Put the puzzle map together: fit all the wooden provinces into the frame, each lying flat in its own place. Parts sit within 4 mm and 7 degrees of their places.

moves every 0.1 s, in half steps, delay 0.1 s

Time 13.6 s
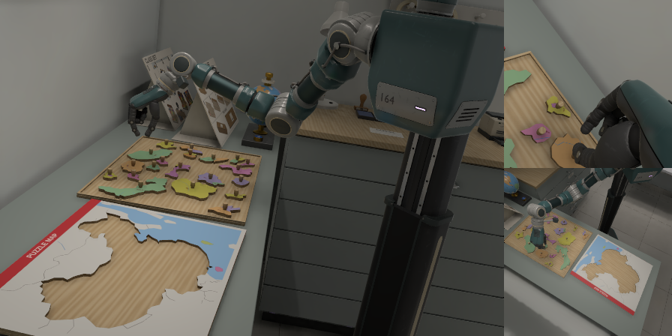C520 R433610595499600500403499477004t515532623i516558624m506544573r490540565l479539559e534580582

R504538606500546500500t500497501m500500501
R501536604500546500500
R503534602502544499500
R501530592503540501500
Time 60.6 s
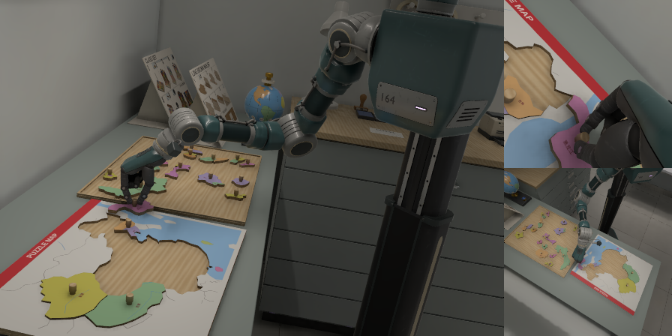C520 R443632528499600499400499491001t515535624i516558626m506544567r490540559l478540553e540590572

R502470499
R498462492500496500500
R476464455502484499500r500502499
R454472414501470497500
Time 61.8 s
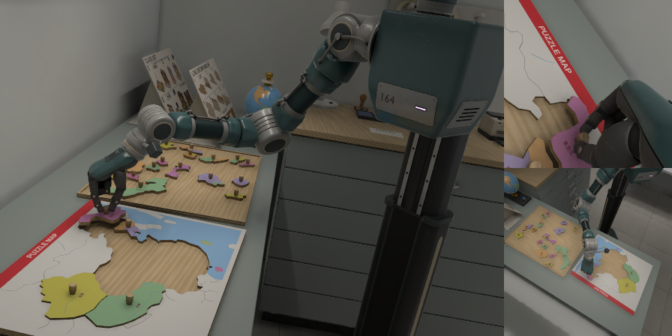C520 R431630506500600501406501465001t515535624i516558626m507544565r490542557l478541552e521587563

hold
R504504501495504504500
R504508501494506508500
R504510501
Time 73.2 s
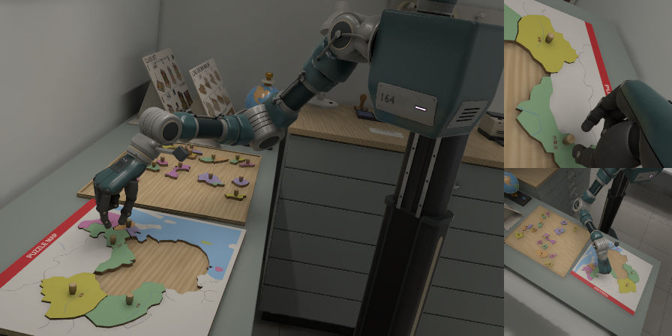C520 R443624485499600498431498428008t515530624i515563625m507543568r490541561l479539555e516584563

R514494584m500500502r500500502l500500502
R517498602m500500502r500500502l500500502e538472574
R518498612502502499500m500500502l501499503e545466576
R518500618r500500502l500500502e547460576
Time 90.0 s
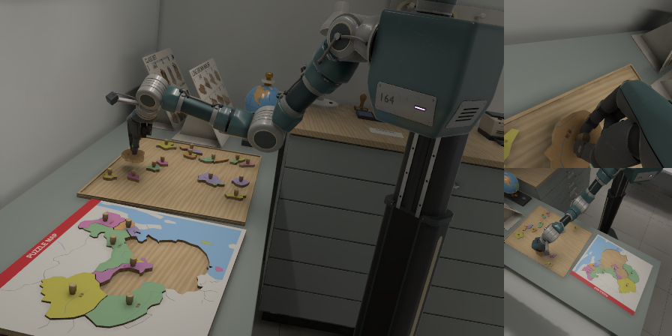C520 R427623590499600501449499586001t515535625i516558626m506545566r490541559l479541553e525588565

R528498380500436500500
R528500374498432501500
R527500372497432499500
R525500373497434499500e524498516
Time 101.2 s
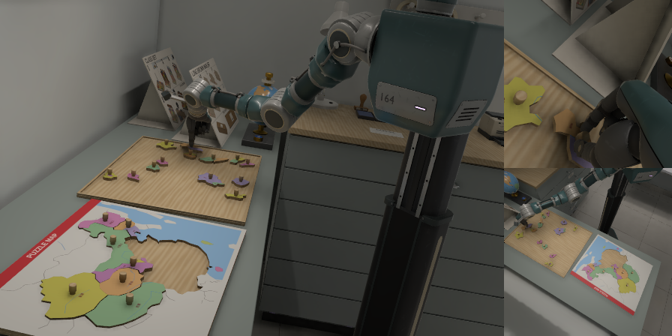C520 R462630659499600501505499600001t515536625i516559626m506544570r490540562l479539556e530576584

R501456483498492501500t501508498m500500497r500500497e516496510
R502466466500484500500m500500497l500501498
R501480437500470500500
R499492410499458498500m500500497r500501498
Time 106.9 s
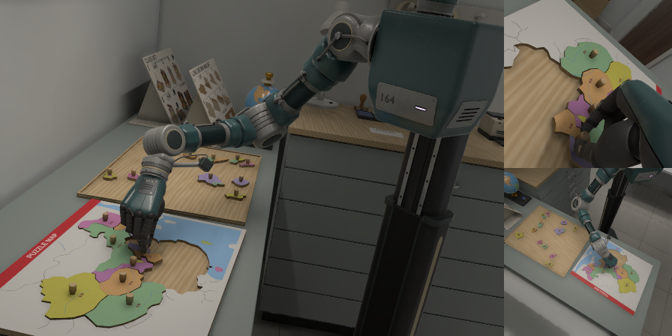C520 R461634477498600493488493401001t515536624i516559626m507544565r490542557l478541552e517584564

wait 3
Rt501504499i501496499
Rt501500500i500499500
R504498499t500499500i500501500
Rt500498500i500502500
R502490499t500498500i500502500
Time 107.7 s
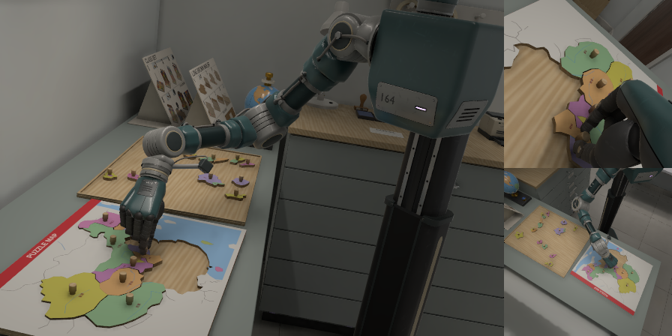C520 R461634476498600493488493401003t515534625i516561626m507544565r490542557l478541552e517585564

R502480499t500497500i500503500
R502466499t500495500i499504500m500499503r500498502l500499502
R503458503m500498504r500499504l500500503
R500460515500508500500m500498505l500500504
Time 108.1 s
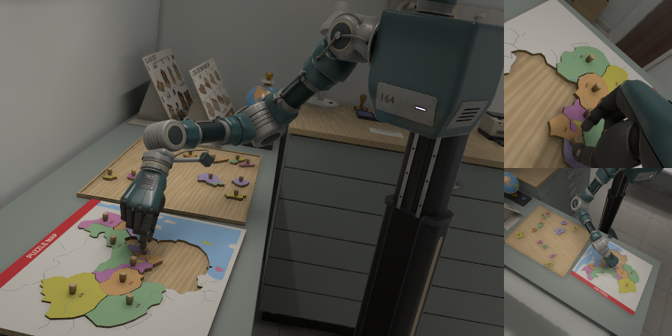C520 R461628477498600493488493401009t515530625i515565626m507543567r490541559l478541554e516583565

R499470532499518498500m500499504r500500502l500500503
R500484561499532498500r500500502
R498494587501546497500m500500502l500500502
R500500607501556497500m500500502r500500502e577496560
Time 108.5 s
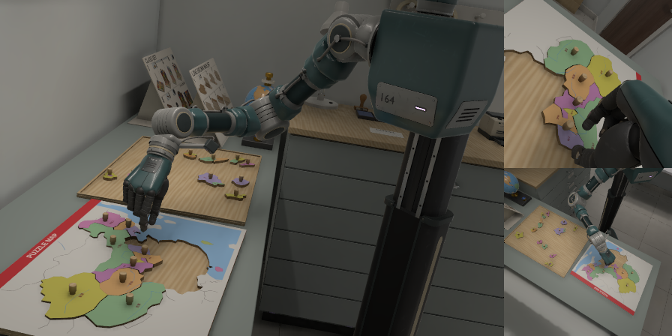C520 R460624489498600494465493406010t515529625i515566626m507542571r490541562l478541557e523580575

R501500617501564497500r500500502l500500501e593502550
R505500622501568497500m500501502l500499501e600504540
R505500624501568497500r500499503l501498502e600508525
R512500624501568497500e600512511
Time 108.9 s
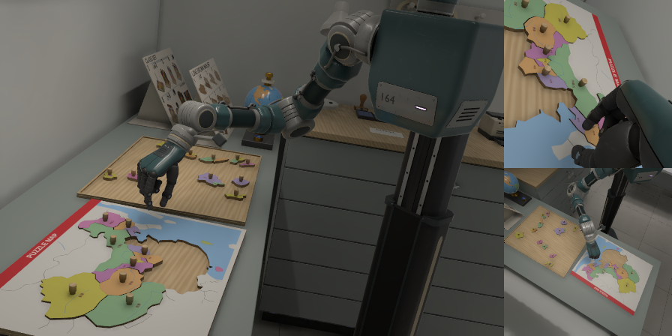C520 R460624515498600495425495434010t515529625i515565626m507543573r490541565l478540559e544581584

R515500623503568497500m499501501e597516497
R521502621503568497500
R527502621503568497500
R534502621503568497500
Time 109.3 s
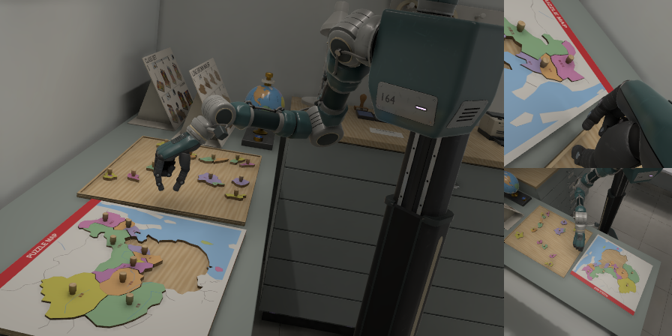C520 R464624542498600496403497478011t515529625i515566626m506543574r490540566l479539560e564584582

R539502618503568497500
R543502617503568497500
R547502617502568499500
R551504616502568499500e547494489
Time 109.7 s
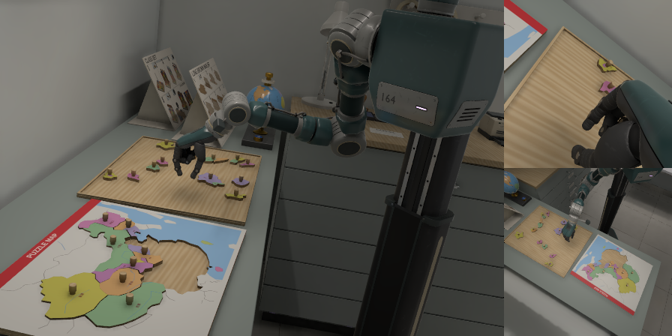C520 R472623568497600498404498528011t515529625i515566626m506543574r490540566l479539560e579587575

R554504613503566497500e536474520
R549506604503560497500e524482511
R541510586502550499500e517500488
R530514556502536499500e509510482
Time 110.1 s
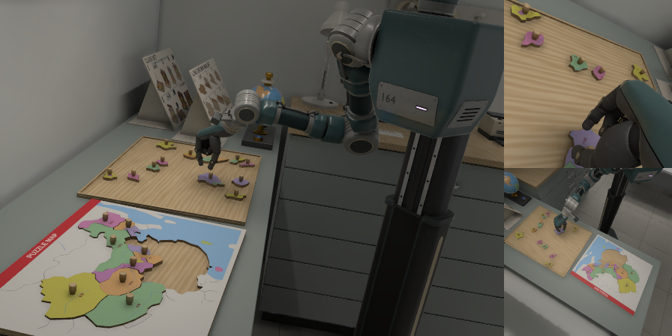C520 R482625591498600500425499566011t515529625i515566626m506543574r490540566l479539560e585584576

R518516532502522499500
R508510512
R503504501
hold
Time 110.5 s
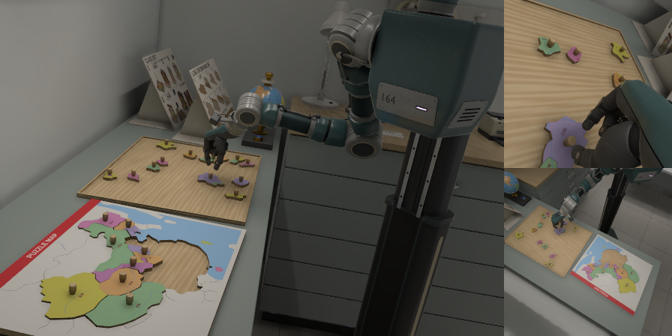C520 R485627595498600501432498573011t515529625i515566626m506543574r490540566l479539560e586585574

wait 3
R499500496
R498500494
hold
R499500496
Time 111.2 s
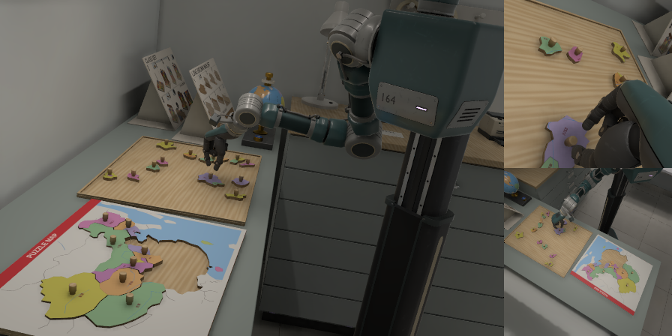C520 R485627595499600501432498573011t515529625i515566626m506543574r490540566l479539560e586585574

R499500498
hold
R500504500500502500500
R498514501497502499500
R497524499e494498506
R497528499e498488520
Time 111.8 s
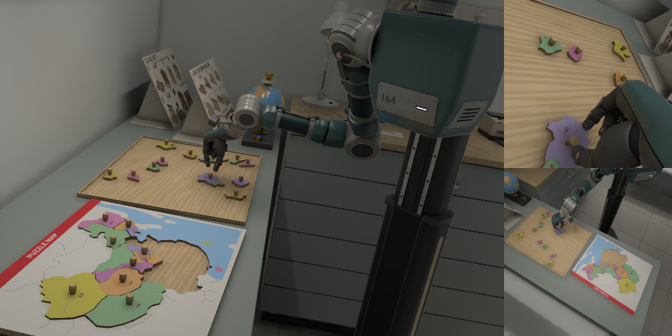C520 R484629595499600500432500574011t515529625i515566626m506543574r490540566l479539560e585585574

R500526500t500506500i501493500e498486520
R499516498
R501508497i501492500
Rt499500500i501493500
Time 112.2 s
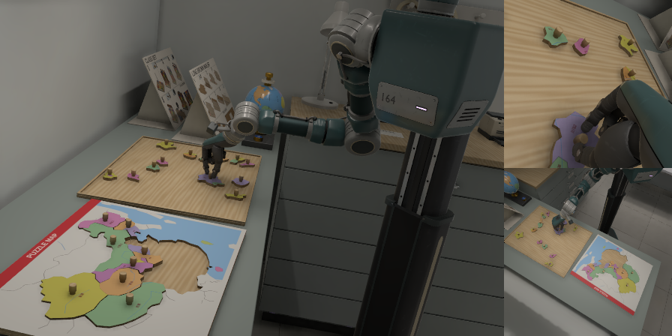C520 R484634595499600500432500574003t515533625i516560626m506543574r490540566l479539560e585584576

Rt500502499i500496499
Rt501508498i501493497m500500498r500500498l500500498
Rt501509497m500500497r500500497
R499494498t501510498i501493498l501500497
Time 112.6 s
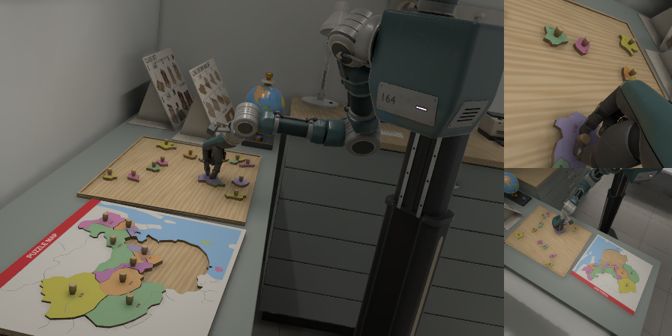C520 R484634595499600500432500574002t515534625i516557626m506544573r491540565l479539559e585584576

R499484498i501492498m500500497r500500497
R499470498m500500497r500500497l501500497
R499460498i502491497m500500497
R497456490500496500500m500500497r499500497l500500498
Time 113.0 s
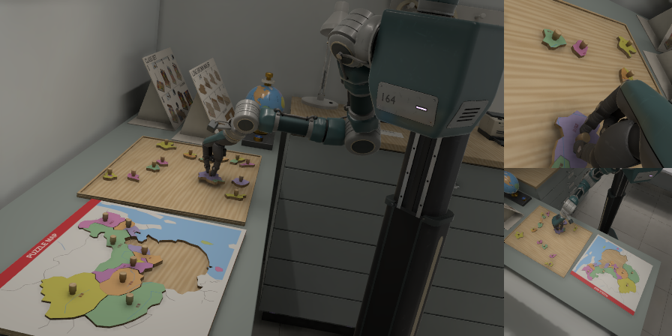C520 R484630595499600500432500574001t515535625i516558626m506544570r491540561l479539556e585583577

R491462478500490500500i501491497m500500497l500501498
R478472457500480500500
R466488431499468498500m500500497r500501499e473492521
R457498409499458498500r500501499l500501499e465494523
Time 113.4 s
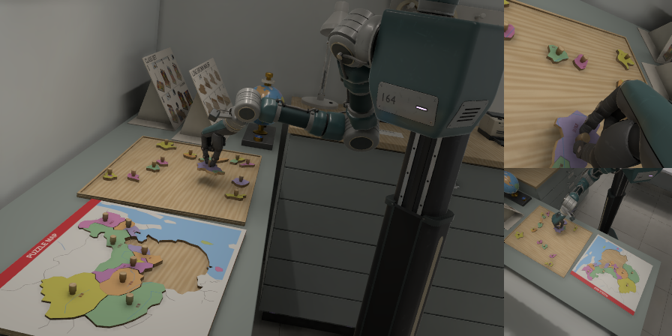C520 R481623589499600500425500566001t515535625i516557626m506544567r490540559l479540553e583581580

R451500396500452500500e455496523
R450498388500448500500
R453498385500446500500m500501500r500501499
R458500385498446501500
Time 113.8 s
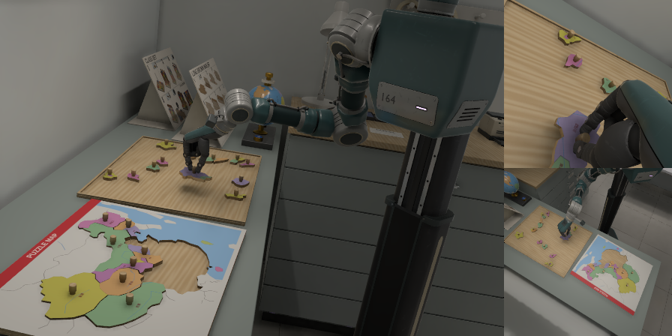C520 R471623566500600500406500534001t515535625i516557626m506544565r490541558l478541553e572580585

R462500386498446501500
R467498387500446500500
R472498385500446500500
R481500385497446499500e419486511
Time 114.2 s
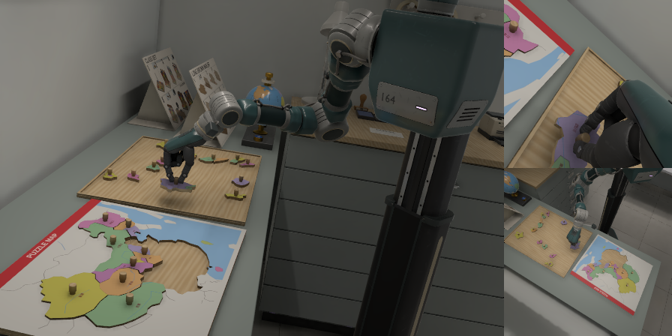C520 R463623542500600500400500495002t515535625i516557626m506545565r490541558l479541553e556580587

R487498385497446499500
R494498387498448501500
R500498385498448501500
R506498385497446499500
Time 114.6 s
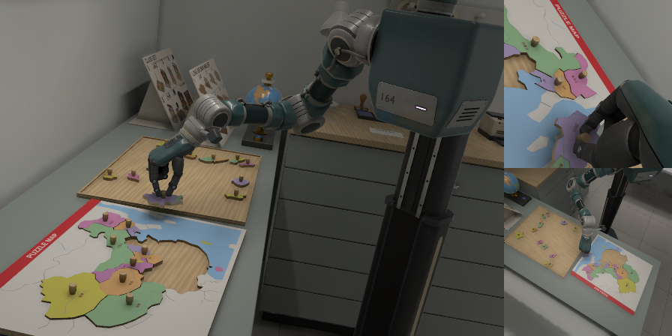C520 R461623518501600500410501456002t515535625i516557626m506545565r490541558l479541553e539578586

R512498385497446499500
R519498385497446499500
R522498384498446501500
R527498385498446501500
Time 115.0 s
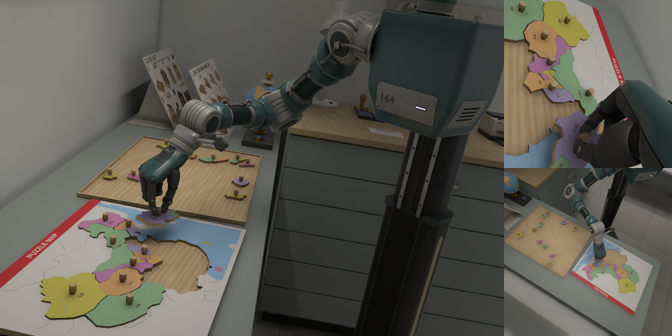C520 R464623493501600500435501424002t515535625i516557626m506545565r490541558l479541553e523577579

R533500385499446498500
R533498391499450498500e454522426
R530496403497456499500
R527500427497466499500
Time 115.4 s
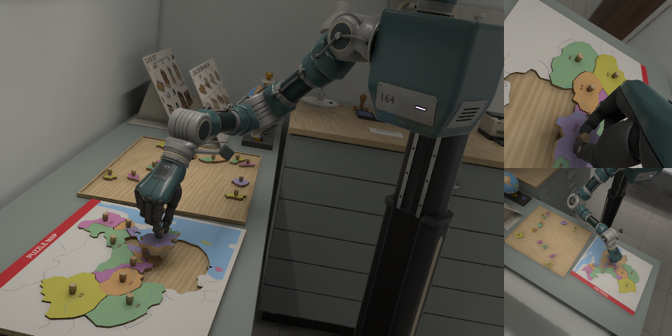C520 R470623470501600501468502405002t515535625i516557626m506545565r490541558l479541553e512581564

R519506454498478501500
R511514476498488501500
R505524490
R503528497
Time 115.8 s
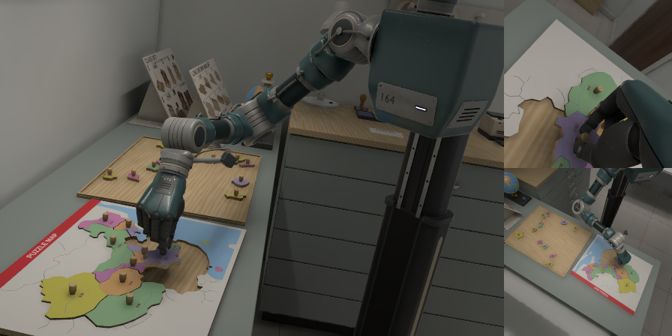C520 R473625461501600501482501402002t515535625i516557626m506545565r490541558l479541553e510583558

R503524501
R503514501
hold
R502500499
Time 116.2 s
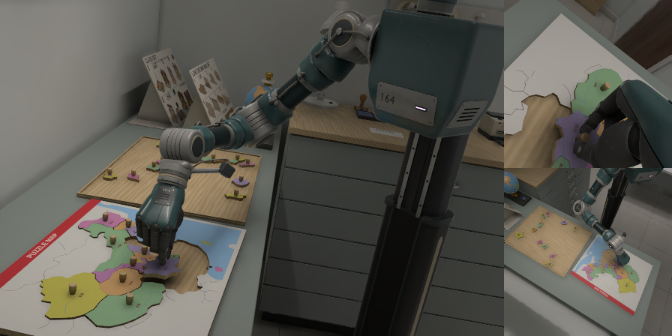C520 R473630461501600500482501402002t515535625i516557626m506545565r490541558l479541553e511583558

hold
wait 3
R504498501
hold
hold
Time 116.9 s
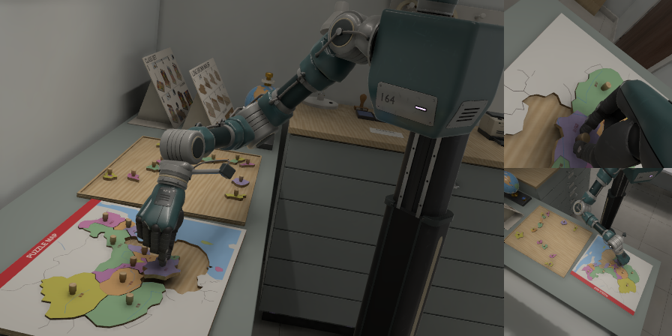C520 R474630461501600500482500402002t515535625i516557626m506545565r490541558l479541553e511583558

hold
R504504501
R505508503499500503500
R505510503
R504510501
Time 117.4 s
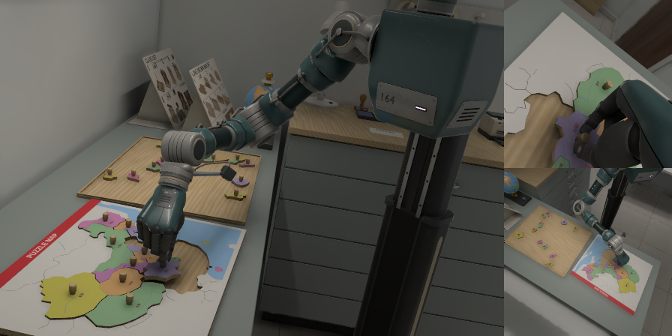C520 R474631462500600500482500402002t515535625i516557626m506545565r490541558l479541553e512584559

R501510497
R499510496500498500500
R496508495
R497506497
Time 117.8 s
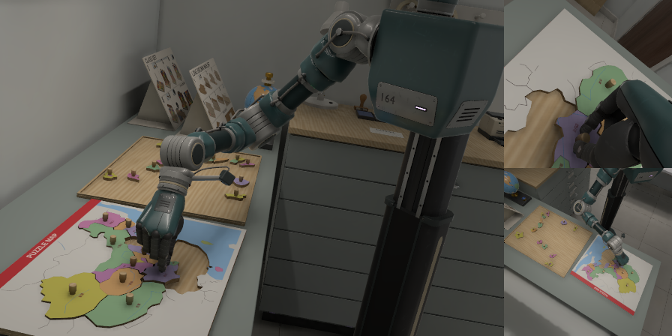C520 R473634461500600500483500401002t515535625i516557626m506545565r490541558l479541553e512584558

hold
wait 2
R502498499t501504499i501496499
Rt501500500i500499500
Rt500499500i500501500
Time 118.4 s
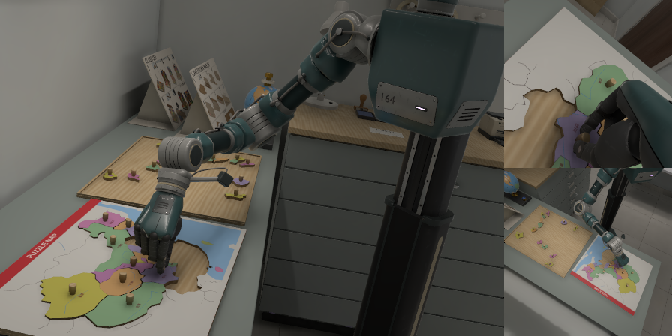C520 R473634461500600500483500401002t515534625i516558626m506545565r490541558l479541553e512584558

R502496499t500498500i500501500
R502488499t500498500i500502500
R502478499t500497500i500503500
R502464499t500495499i499507499m500500502r500500502l500499502
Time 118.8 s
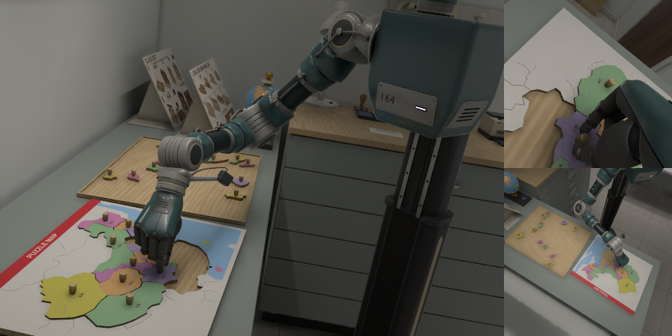C520 R473632461500600500483500401005t515532625i516559626m506545565r490541558l479541553e512584558

R502454499t500497499i499505499r500500504l501498503
R502454499m500498505r500499503l501497503
R504464501m500499504r500500502l501498503
R504480501r500500502l500500502
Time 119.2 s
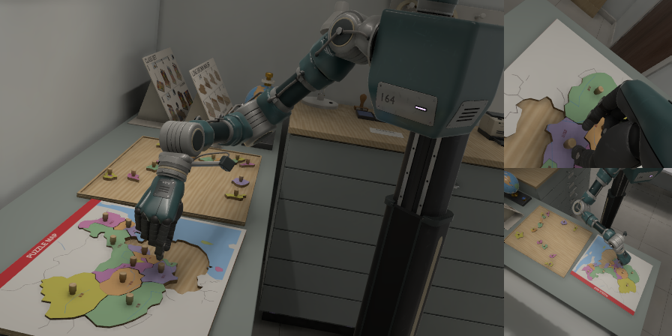C520 R473624461500600500483500401011t515529624i515565625m506544569r490541561l479538556e509581559

Rm500500502r500500502l500500502
Rm500500502r500500502
R502500499m500500502r500500502l500500502
Rm500500502r500500502
Rm500500502l500501501
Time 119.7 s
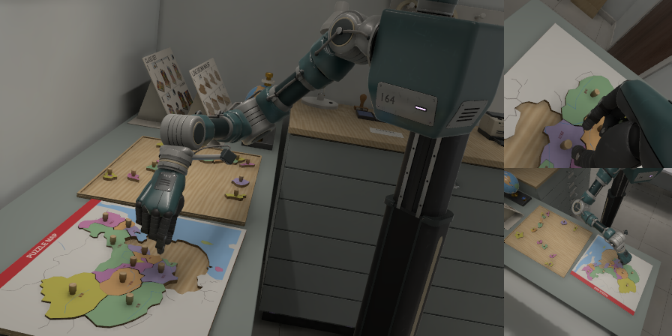C520 R473622461500600500483500401011t515529624i515565625m506543572r490541565l479538559e509581559

Rm500500502r500499502 B498497500
B490490500
B480479500
B470468500
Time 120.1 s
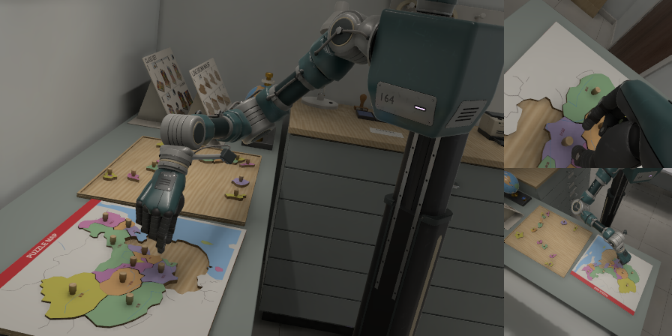C520 R473623465501600500483500401011t515529624i515565625m506543574r490540566l479539559e509581565

B464460500
B460457500
B461457500
B464461500
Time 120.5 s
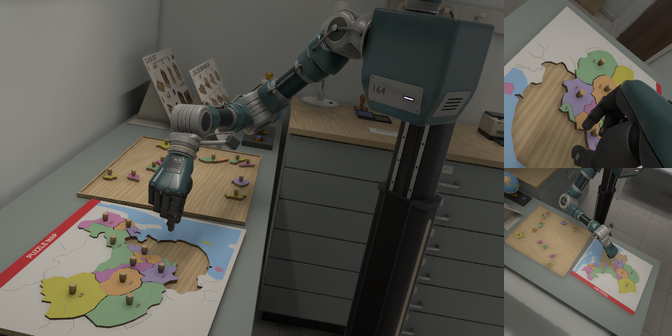C520 R474622491500600499483500401011t515529624i515565625m506543574r490540566l479539559e511581589

B470468500
B478477500
B489488500
hold
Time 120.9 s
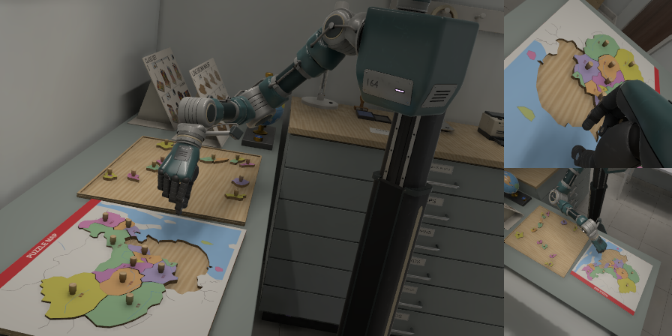C520 R475622507500600499483499401011t515529624i515565625m506543574r490540566l479539559e511581603

hold
R497500511500506500500 B500500500
R494500535500514500500
R489500566500528500500
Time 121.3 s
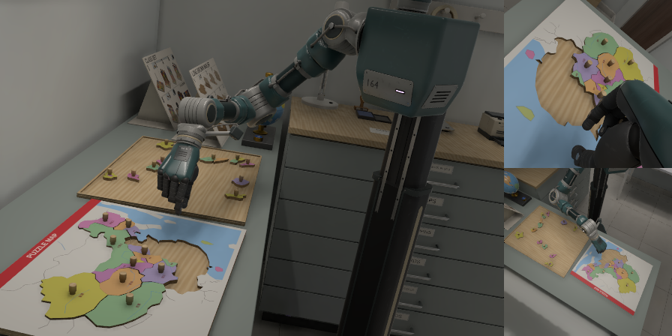C520 R474622508501600500478500402011t515529624i515565625m506543574r490540566l479539559e513581606

R485500586501538502500
R479500601501546502500
R476500610501552502500e557480576
R476500617501556502500e565484568
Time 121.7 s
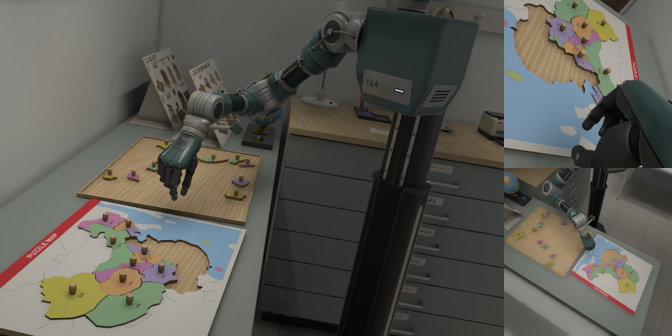C520 R470623530500600499447500415011t515529624i515565625m506543574r490540566l479539559e522576622

R476500618501556502500e570486558
R476502618502554499500e571492545
R477502620502554499500
R477502620503556501500
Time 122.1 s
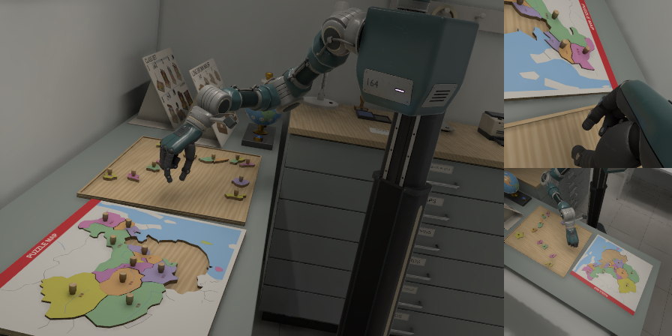C520 R464623555500600499418500443011t515529624i515565625m506543574r490540566l479539559e537574633

R476502618503556501500
R476502618501556502500
R476502618500556500500
R476502618502556499500
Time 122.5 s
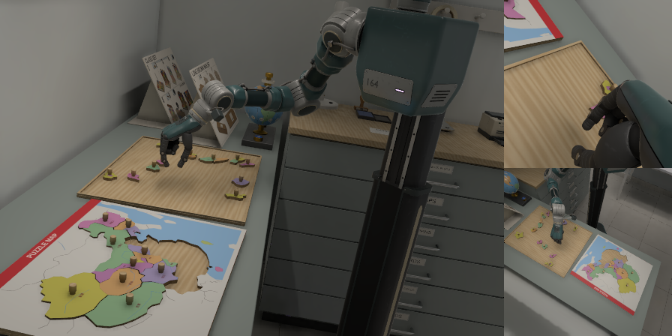C520 R458623581499600499402499481011t515529624i515565625m506543574r490540566l479539559e550576634

R476504618502556499500
R476504618503556501500
R476502617503556501500
R476502617500556500500e492512488
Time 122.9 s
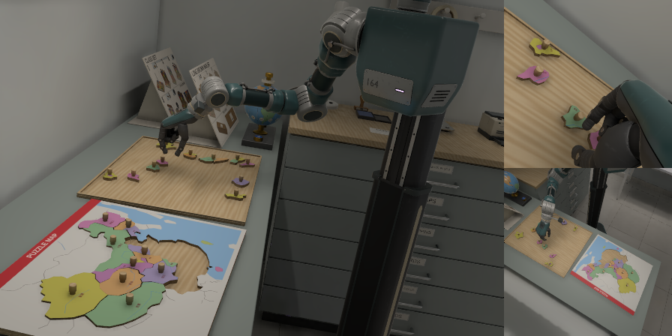C520 R452623607499600500402499522011t515529624i515565625m506543574r490540566l479539559e555580632

R476504617500556500500e482508489
R476502617502556499500e473508487
R477502614502556499500e462508487
R475502615500556500500e454504487
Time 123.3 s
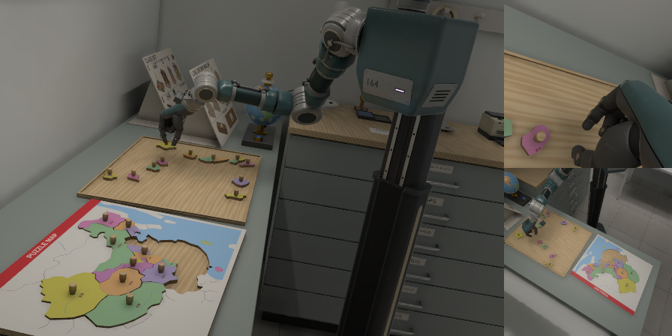C520 R446624633499600501420499560011t515529624i515565625m506543574r490540566l479539559e550581630

R476504612500554500500e446498488
R479506601502550499500e445494490
R483512585502542499500
R489514558500530500500
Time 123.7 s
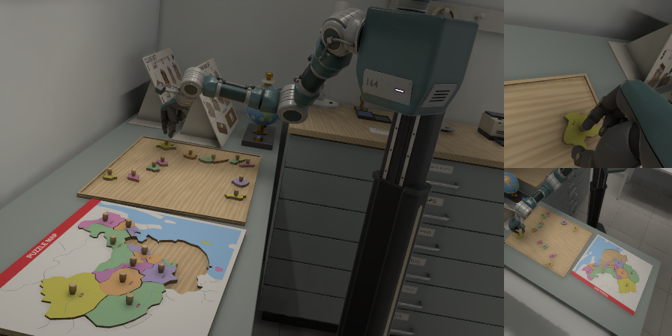C520 R441625656499600501446499584011t515529624i515565625m506543574r490540566l479539559e539580628

R494516533500518500500
hold
R500502500
R501500497
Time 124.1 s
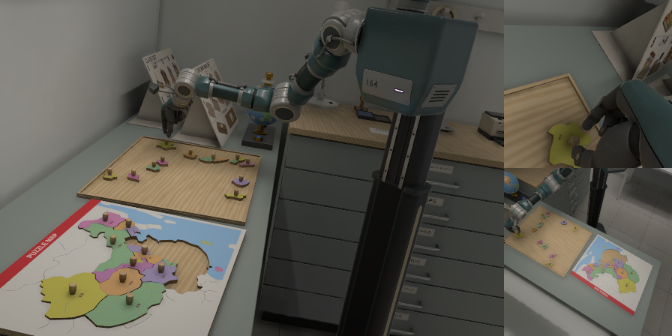C520 R440627660499600501453499588011t515529624i515565625m506543574r490540566l479539559e536580627

hold
hold
hold
R503508503
R504518505498500501500
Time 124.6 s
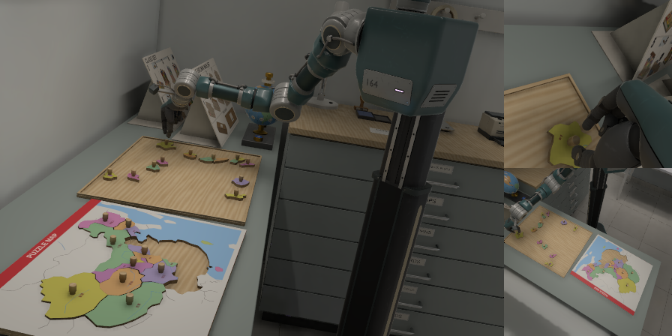C520 R440627660499600501453499588011t515529624i515565625m506543574r490540566l479539559e536580627

R503528503
R503530501t500502500i500497500
R502522499t500504500i501495500
R501510497
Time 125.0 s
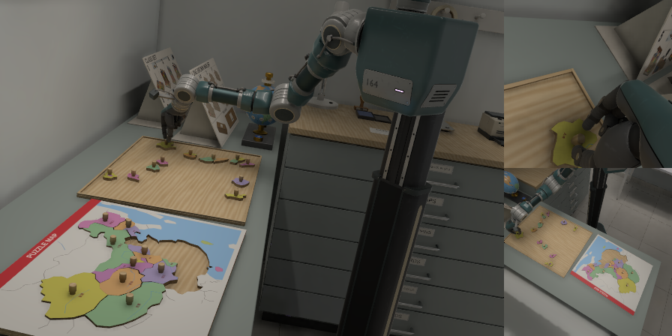C520 R440633661499600500453500588009t515529624i515564625m506543574r490540566l479539559e536581626

Rt499503500i500495500
R502500499t500503500i500495500
Rt500503500i500495500
Rt500499500i500499500
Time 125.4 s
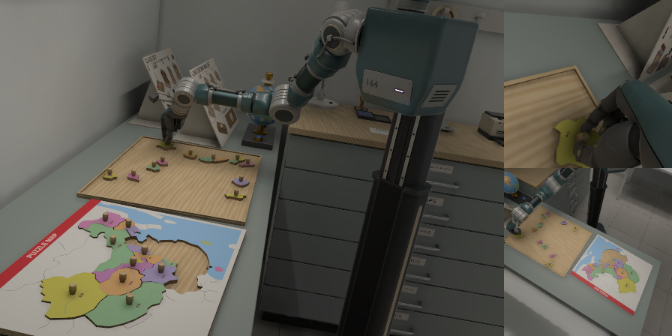C520 R440634661499600500453500588003t515533624i516558626m506543574r490540566l479539559e536581625

Rt501504499i501495498m500500499r500501499l500500499
Rt501507498i501493497m500500497r500500497l501500497
Ri501494498
Rt500508498i501494498m500500497r500500497
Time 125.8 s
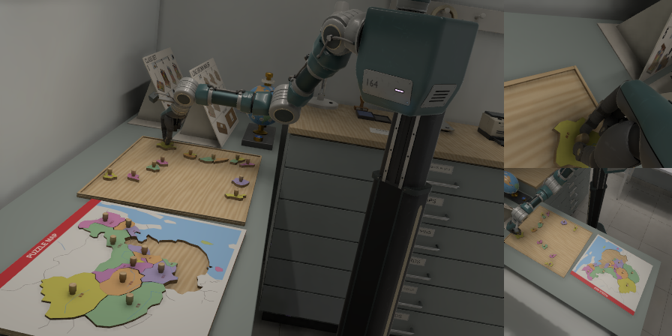C520 R440634661499600500453500588002t515533624i516557625m506544572r491540564l479539557e536581625

Rm500500497r500500497l500500498
Rm500500497l500500498
Rt501507498m500500497r500500497l500500498
R502496499
